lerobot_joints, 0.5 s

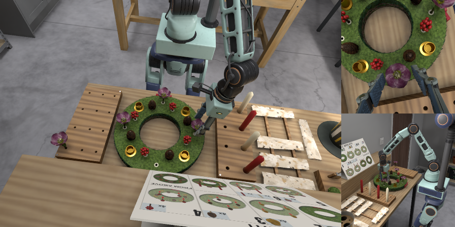R joints -14 31 10 110 -23 46 128, 458 117 80, 1 -21 -98, -100 -4 0, 66. Torso joints 426. Base. Camera 853 7 716, -56 0 -83, -11 99 7
{"j1.pos": -13.9, "j2.pos": 30.5, "j3.pos": 10.4, "j4.pos": 110.4, "j5.pos": -23.3, "j6.pos": 46.2, "j7.pos": 128.0, "grip.pos": 48, "t1.pos": 425.6, "forward.pos": 0.0, "left.pos": 0.0, "turn_left.pos": 0.0}

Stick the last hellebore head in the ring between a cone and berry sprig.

{"j1.pos": -11.4, "j2.pos": 25.8, "j3.pos": 11.5, "j4.pos": 110.3, "j5.pos": -21.9, "j6.pos": 49.8, "j7.pos": 121.5, "grip.pos": 52, "t1.pos": 425.7, "forward.pos": 0.0, "left.pos": 0.0, "turn_left.pos": 0.0}
